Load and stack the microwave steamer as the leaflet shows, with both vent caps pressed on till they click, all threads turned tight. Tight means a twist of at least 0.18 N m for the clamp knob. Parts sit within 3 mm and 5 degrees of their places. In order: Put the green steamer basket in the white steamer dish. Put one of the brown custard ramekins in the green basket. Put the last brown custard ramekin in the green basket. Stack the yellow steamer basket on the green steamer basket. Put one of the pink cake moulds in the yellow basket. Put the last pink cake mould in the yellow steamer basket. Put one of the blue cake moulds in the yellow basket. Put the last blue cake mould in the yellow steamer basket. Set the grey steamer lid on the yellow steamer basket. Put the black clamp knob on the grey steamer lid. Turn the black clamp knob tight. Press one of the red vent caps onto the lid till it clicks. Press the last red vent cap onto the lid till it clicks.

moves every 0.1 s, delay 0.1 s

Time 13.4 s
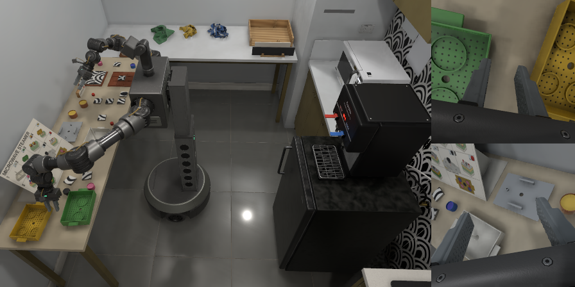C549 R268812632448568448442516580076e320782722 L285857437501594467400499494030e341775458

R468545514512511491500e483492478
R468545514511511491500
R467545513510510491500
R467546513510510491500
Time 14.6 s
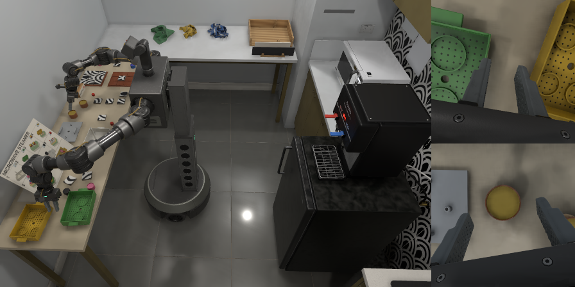C549 R238860644464593490473500596076e305789693 L285857437501594467400500494030e340775458

hold
L503496512e503492499
L507492524501500500500e503486499
L510490533e502484500
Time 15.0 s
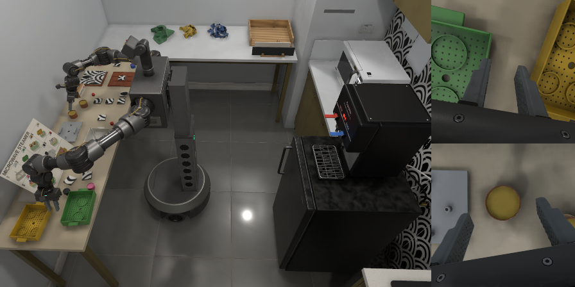C549 R238860643464593490473500596076e305789693 L285857441501594467400499495030e341772458

L511492534501499500500e500483502
L509502526e497487504
R500500500500501500500 L506511515501499499500e496494504
L503511506e497501502
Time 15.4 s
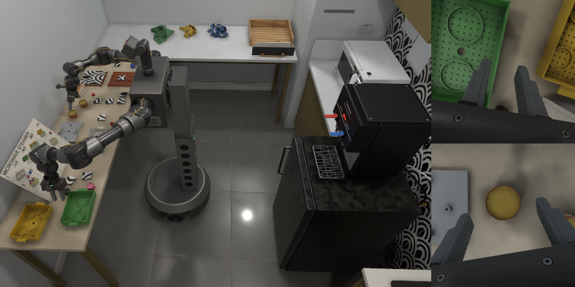C549 R238860644464593490473500596076e305789693 L289855453501595468400499494030e340767459

L500504502501500500500e500500500
L500500500
hold
L501501500
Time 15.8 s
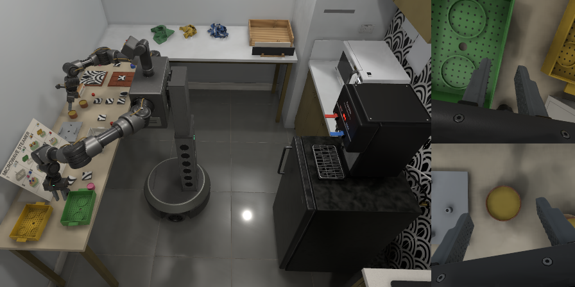C549 R238860643464593490474500597076e305789693 L289857453502595469400500493030e340767459

L500511498
L500521496
L501526495
L501526496
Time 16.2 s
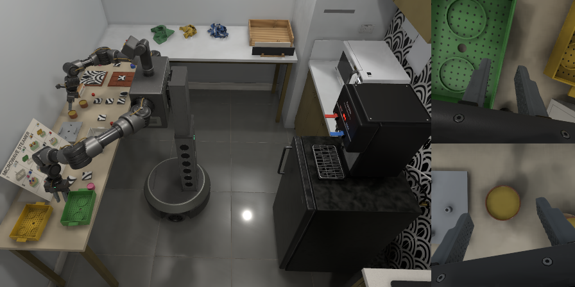C549 R238860644464593490474500597076e305789693 L290863452502595469400500493030e339771459

L500523497500500500500
L500518497
L500509499
L500503500
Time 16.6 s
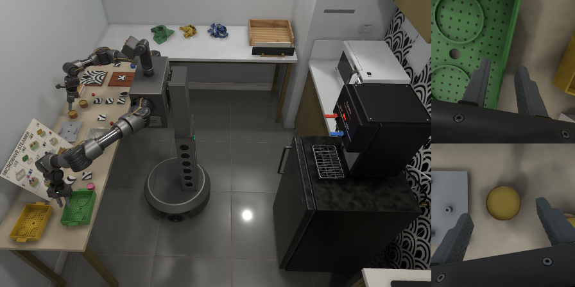C549 R238860644464593490474500597076e305789693 L290872451502595469400500493030e338775460

hold
hold
L500506499
L500512497500500500470
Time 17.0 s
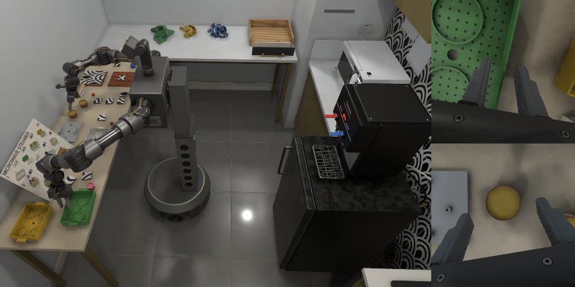C549 R238860644464593490474500597076e305789693 L290873451502595469400500493030e338776460

L501510498
hold
hold
L500499500
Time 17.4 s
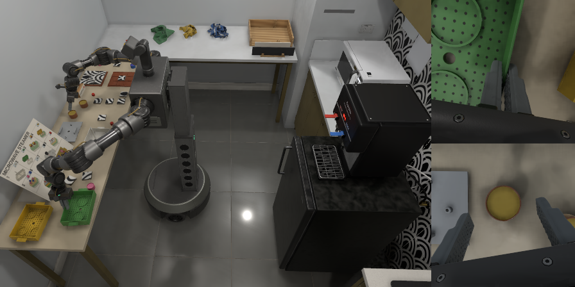C549 R238860643464593490474500597076e305789693 L290876450502595469400500493003e338777460

hold
L500496501
L500482503
L500467506500501500500e504480498
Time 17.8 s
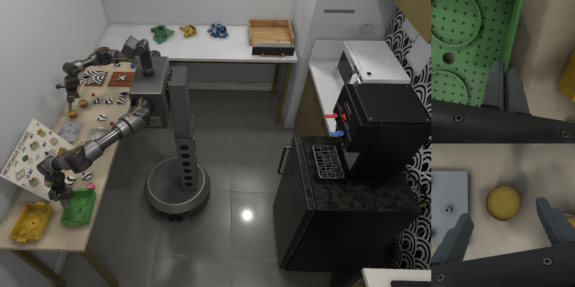C549 R238860643464593490474500597076e305789693 L290873451502595469400500493003e338776460

L501463514500508500500
L501468521500515499500
L501476526500519499500
L500484528500519499500
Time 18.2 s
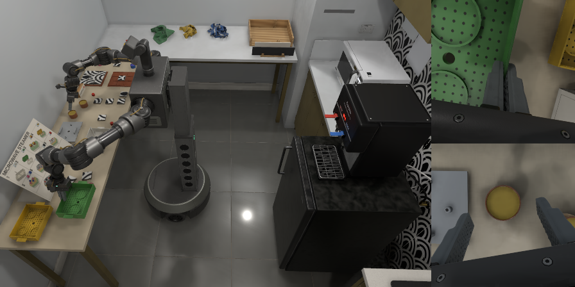C549 R238860644464593490474500597076e305789693 L290860459496595469401500512003e342768458

L500489529500519500500
L500491530500519500500
L500492530500519499500
L500493529500519499500e497491504
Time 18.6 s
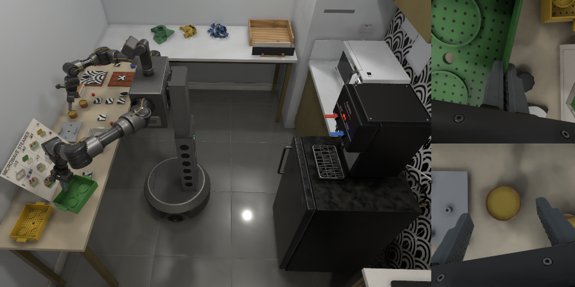C549 R238860643464593490474500597076e305789693 L289856471487595471408500540003e342765459

L501493528500519500500
L501493527500519500500
L501494527500519499500
L500494527500519499500
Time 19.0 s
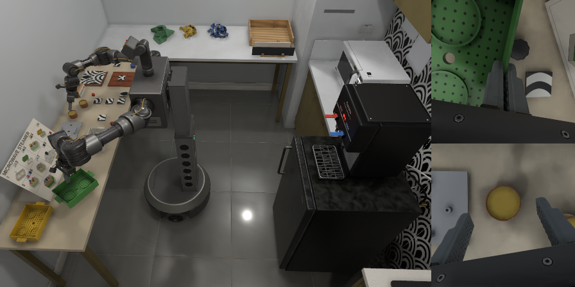C549 R238860643464593490474500597076e305789693 L290853483480595476423500564003e341763460

L500494527500519500500
L501494526500519500500
L501494526500519499500
L501494525500519499500
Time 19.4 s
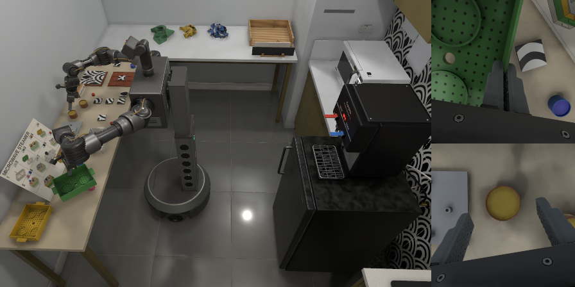C549 R238860644464593490474500597076e305789693 L289851494474595483444500583003e339761461

L501494525500519500500
L501494525500519500500e496493505
L501494526500519500500
L501495524500518500500
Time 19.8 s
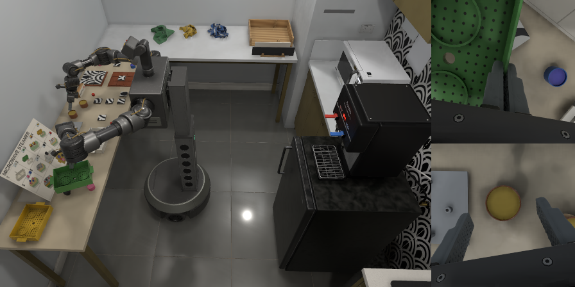C549 R238860643464593490474500597076e305789693 L289849505470595491470500595003e338759463

L501497515500511500500
hold
hold
hold
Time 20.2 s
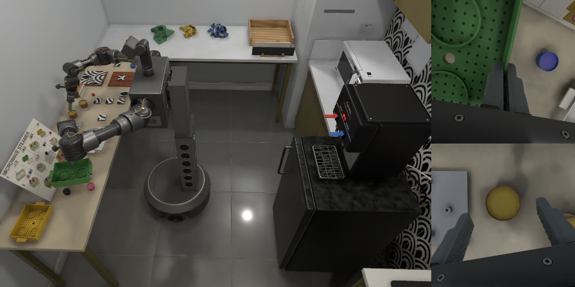C549 R238860644464593490474500597076e305789693 L290848509469595494480500598003e337759464

L501497510499508500500
L502495521499516500500
L502494526499519499500
L501494526500519499500
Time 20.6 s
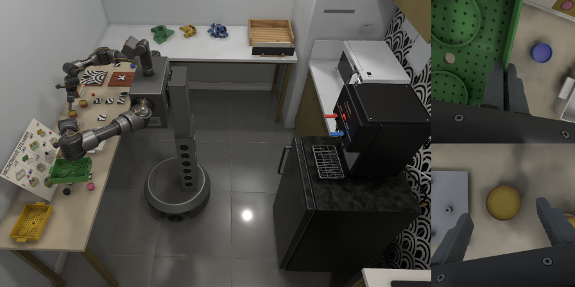C549 R238860644464593490474500597076e305789693 L290847516469595499498500600003e335758465

L501494525500519500500
L502494524500520500500
L502494524500519500500e494495507
L503494525500519500500e493494509
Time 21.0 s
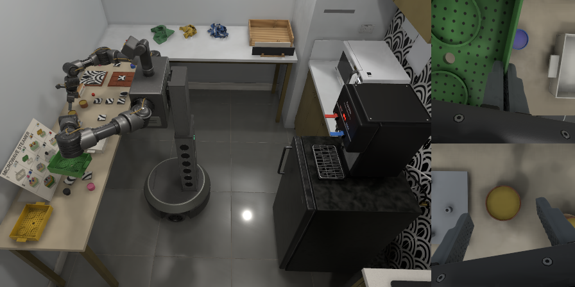C549 R238860643464593490474500597076e305789693 L290845526471595508527500596003e333757468

L502494526500519500500e492495510
L502494526500519500500e492496510
L502494525500519500500
L503494525500519501500
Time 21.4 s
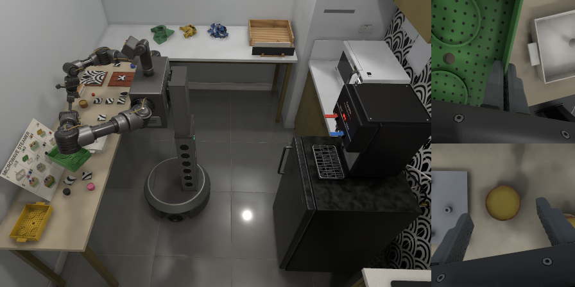C549 R238860644464593490474500597076e305789693 L291842537474595516553500585003e329756472

L503494526500519501500
L503494526499519500500
L502493526499519500500
L502493527500519500500
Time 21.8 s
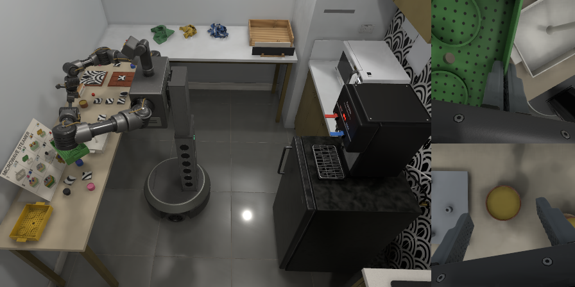C549 R238860644464593490474500597076e305789693 L292840548480595523575500566003e325754478

L503493527500519501500
L503493527500519501500e490492517
L503494527500519500500e489493520
L503493529500519500500e489493521
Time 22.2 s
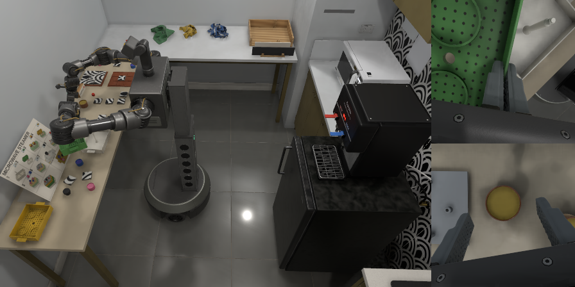C549 R238860643464593490474500597076e305789693 L293838560487595528591500542003e320752485

L503493530500519500500
L503493531500519501500
L504493532500519501500
L504494532500518501500
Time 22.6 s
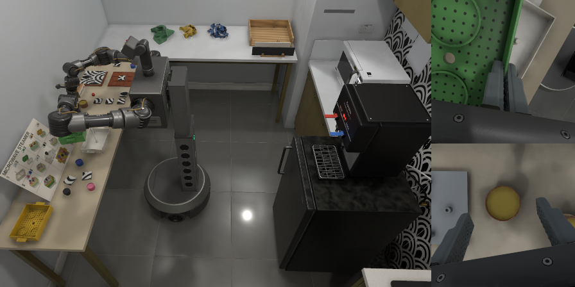C549 R238860644464593490474500597076e305789693 L294835573496595530599500515003e315750496

L503498531500516501500
L502503527500513500500
L502503516500507500500
L501501506
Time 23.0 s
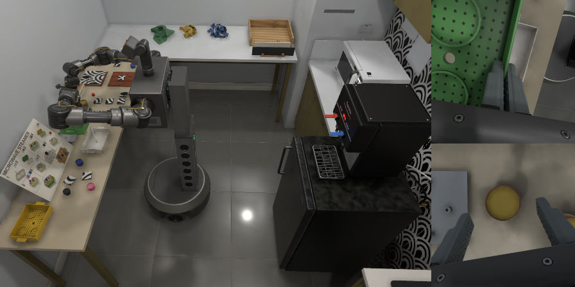C549 R238860644464593490474500597076e305789693 L295835584502595530600500496003e311750506

hold
hold
L500499499
hold
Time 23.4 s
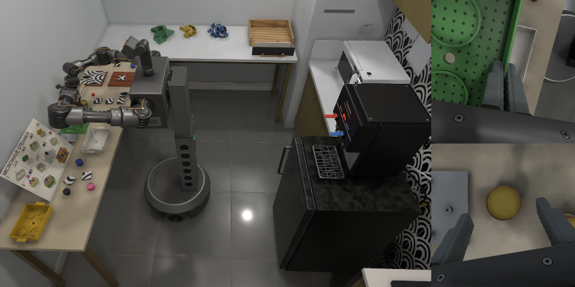C549 R238860643464593490474500597076e305789693 L295835584501595531600500496003e311751506

hold
L499499499
hold
hold
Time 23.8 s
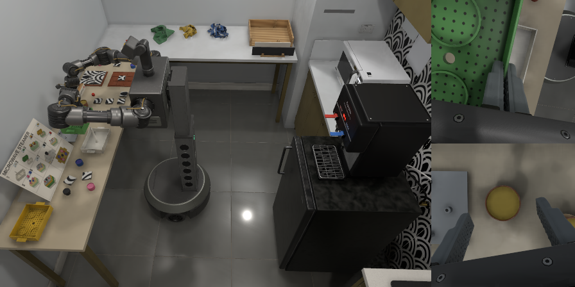C549 R238860644464593490474500597076e305789693 L295835584501595531600500496003e311750506

hold
L511500498
L523500495e504496492
L533500493501501501500e505497489
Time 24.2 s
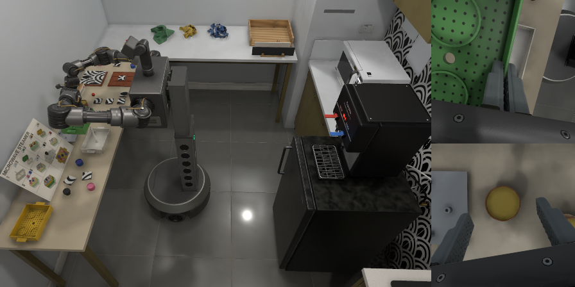C549 R238860644464593490474500597076e305789693 L299836583501595531600500497003e311750504

L537501492e505498489
L532507493e502502493
L523513495
L511517498
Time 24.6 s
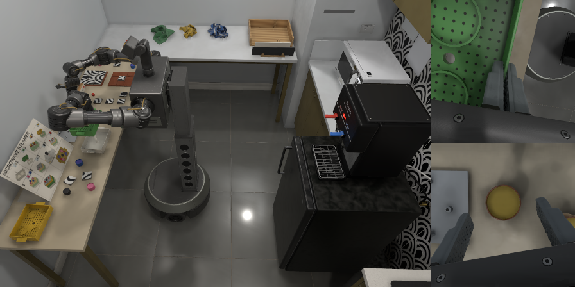C549 R238860643464593490474500597076e305789693 L312839580501595531600501496003e312751501

L504517499
L500510500
hold
hold
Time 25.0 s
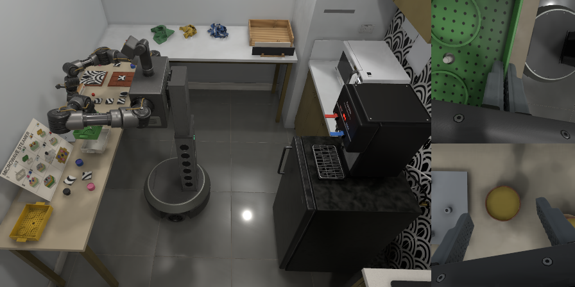C549 R238860644464593490474500597076e305789693 L313844580501595531600500496003e311755501

hold
hold
hold
L500511499
L499523499
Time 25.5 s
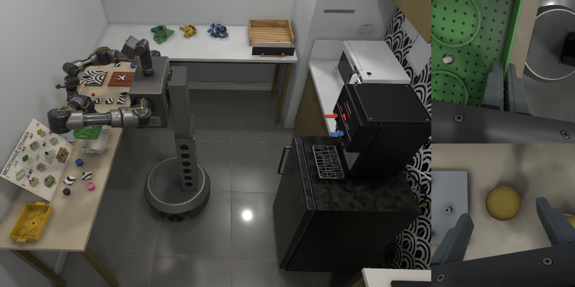C549 R238860644464593490474500597076e305789693 L313844580501595531600500496003e310756501

L500531500
L500533500
L500530500e495522504
L500523500
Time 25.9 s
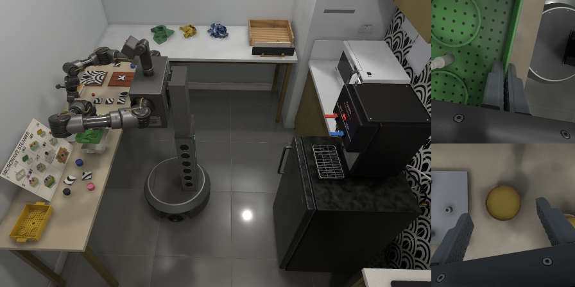C549 R238860644464593490474500597076e305789693 L313857580501595531600500496003e308767503

L500512500
hold
hold
hold
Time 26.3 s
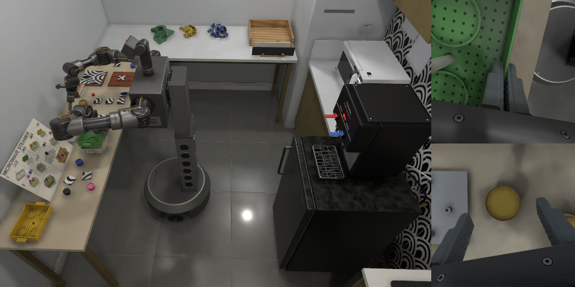C549 R238860644464593490474500597076e305789693 L313862580501595531600500496003e307770503

hold
L501499500
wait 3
L500505500
L500511500
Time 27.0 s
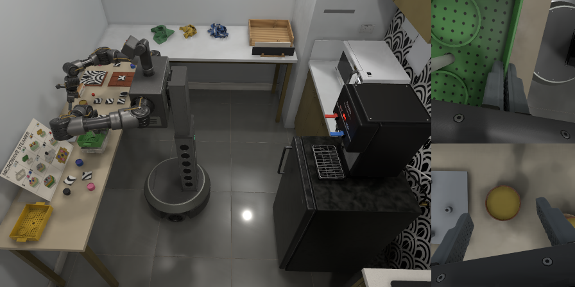C549 R238860644464593490474500597076e305789693 L313862580501595531600500496003e307770503

L501511500
L500507500
L500505500
L500504500
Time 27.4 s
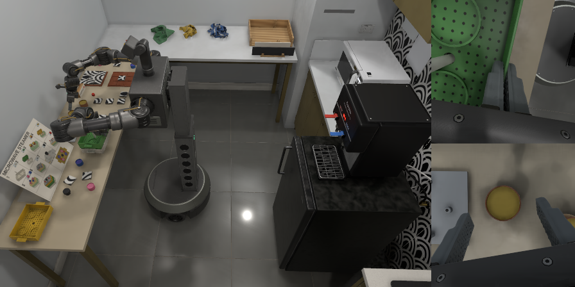C549 R238860644464593490474500597076e305789693 L313866580501595532600500496003e307774503

hold
L500503500498500500500
hold
hold
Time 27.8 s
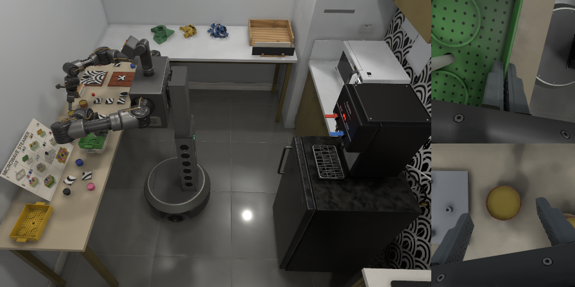C549 R238860643464593490474500597076e305789693 L313867580501594533600500496003e307774502

L500496500
L500491500
L500491501
hold
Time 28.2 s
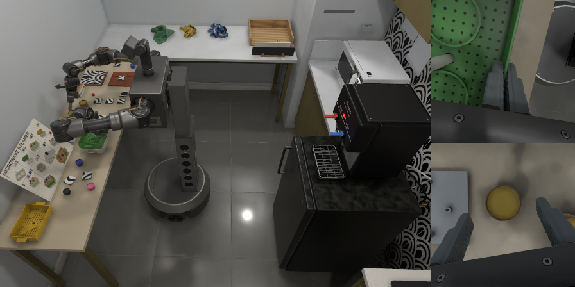C549 R238860644464593490474500597076e305789693 L313865580501595531600500496003e307772503

hold
hold
L500499500
hold
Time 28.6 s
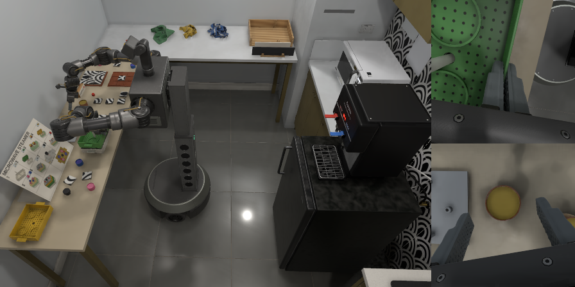C549 R238860644464593490474500597076e305789693 L313864580501595531600500496003e307772503

hold
L500500500
L500502499499500500500
L500504499
L500505500
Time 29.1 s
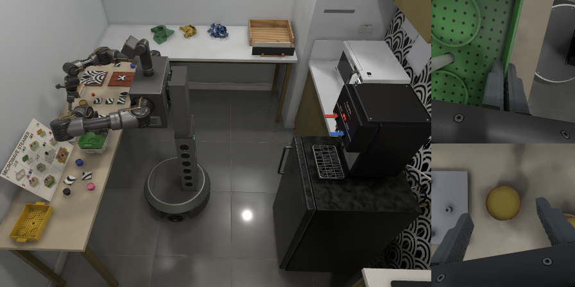C549 R238860644464593490474500597076e305789693 L313865580502595530600500496003e307772504

L500505500500500501500
L500504500
L501502500
hold
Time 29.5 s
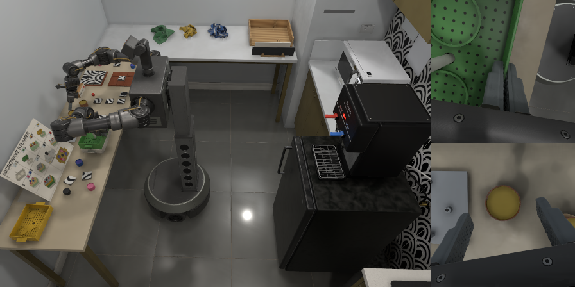C549 R238860644464593490474500597076e305789693 L313867580501595530600500496003e307774504

L500500500
hold
L500500500500500500517
hold
hold
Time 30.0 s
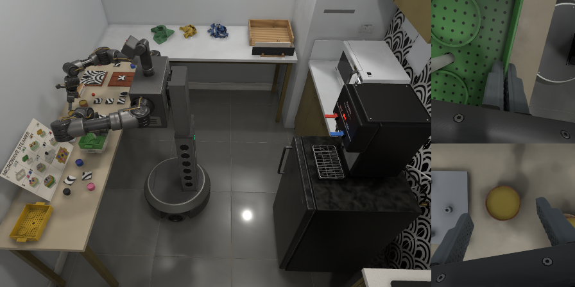C549 R238860644464593490474500597076e305789693 L313867580501595530600500496016e307774504

hold
R500502500 L500497500
R499513498 L500483500
R497526497 L498469498500499500500
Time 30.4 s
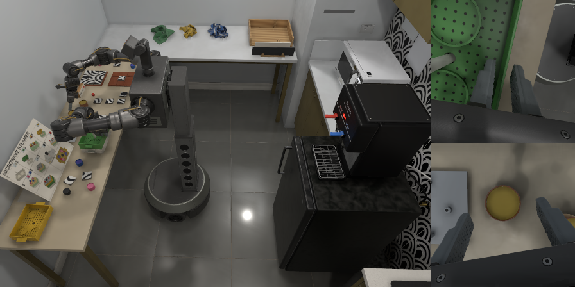C549 R238862643464593490474500597076e305790692 L313864580501595530600500496020e307772504

R496532497 L492466492500496500500e508469489
R495533497 L485470486500491500500
R495529498 L481478483501486500500
R496521498 L481485484501483500500
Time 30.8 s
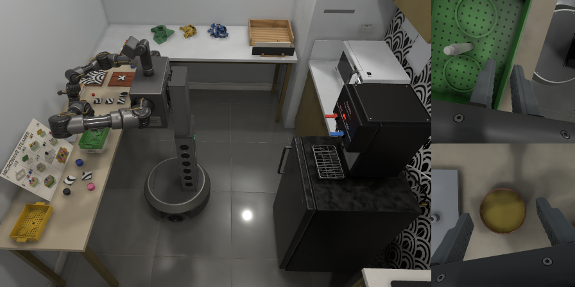C549 R236876642464593490474500597076e305798688 L308852575497595531600500508020e311761497

R498511499 L482490484500482500500
R500504500 L483492485500482500500
L484493486500482500500
L485493488500483500500
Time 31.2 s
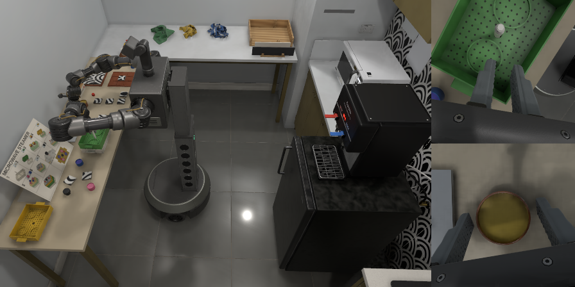C549 R235879642464593490474500597076e306800687 L300848569489595529594500534020e314759492

L491496492500489500500
L497499497
hold
hold
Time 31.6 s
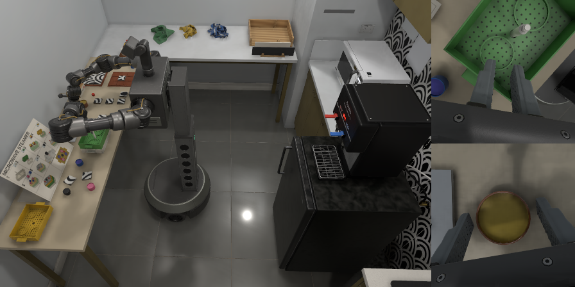C549 R235879642464593490474500597076e306800687 L298847567487595528590500543020e315758491

hold
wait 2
L501501500
hold
L500500500
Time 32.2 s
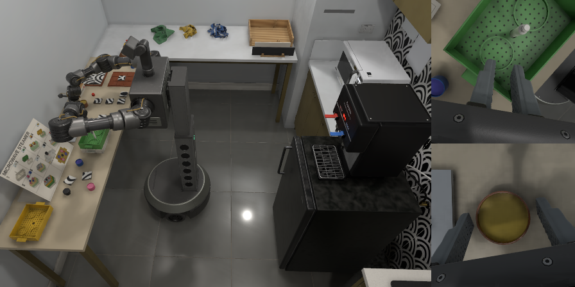C549 R235879642464593490474500597076e306800687 L298847567487595528590500543020e315759491

hold
R500500500500500500478
hold
hold
hold
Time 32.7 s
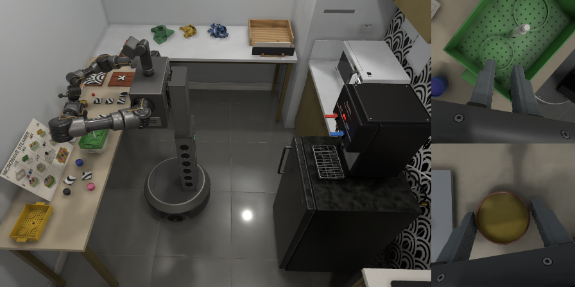C549 R235879642464593490474500597057e306800687 L298847567487595528590500543020e315758491

R501497500 L499499499500498500500
R501484500500500500495 L492497493501492500500
R501468498500499501500 L485494486501486500500
R507458493500494500500 L483492483500483501500e506492492
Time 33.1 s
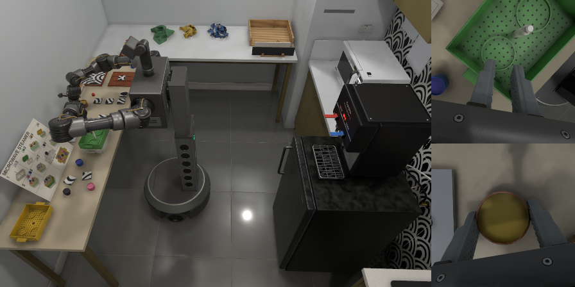C549 R235874642464593490474500597057e305796688 L295846565485595528587500550020e316758488

R515454487500489500500 L484492484500481501500e505491495
R524462480500486500500 L485492486500481501500e504493496
R531472474500484500500 L485493486500481500500e503495497
R535483470500483499500 L485494486500482500500e503494497
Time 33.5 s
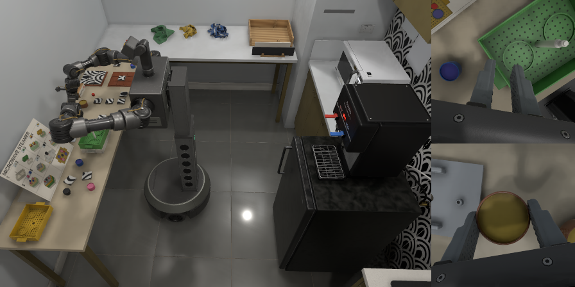C549 R243858635465592484459500591057e305788693 L289843558477595523570500572020e318755487

R536490468500482499500e499485501 L485494486500482501500
R537495467500481499500e499486500 L486494486500482501500
R537495468500481499500 L486494487500482501500
R537495469500482500500 L486494486500481501500
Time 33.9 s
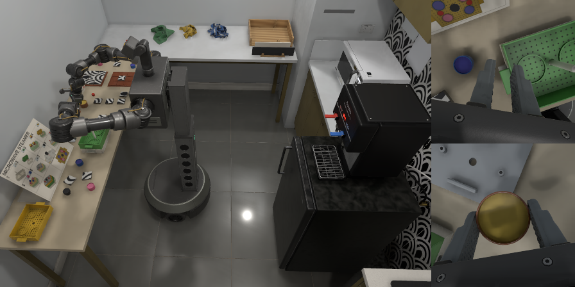C549 R258853622471593476436500577057e305784692 L283841552471594516548500588020e319753486

R536495470500482500500 L486493486500481500500
R536495469500482499500 L485493485500482500500
R537495468500482499500 L484493484500482501500
R538494467500482500500e496493485 L484493483500482501500
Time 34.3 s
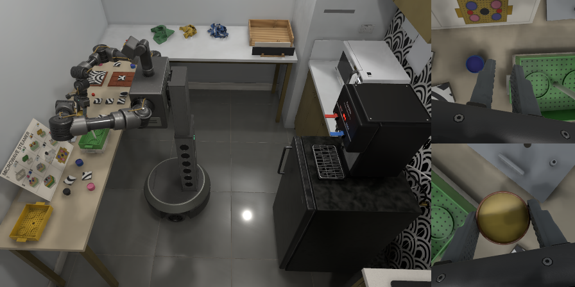C549 R273851610478593470418500558057e304783688 L276838546467594508522500597020e319751487

R539495467500482500500e495485481 L485493484500483501500
R540498467500484500500e495491477 L490495490500490500500
R537504470500486499500e496500478 L497498496500497500500
R526511478499491499500
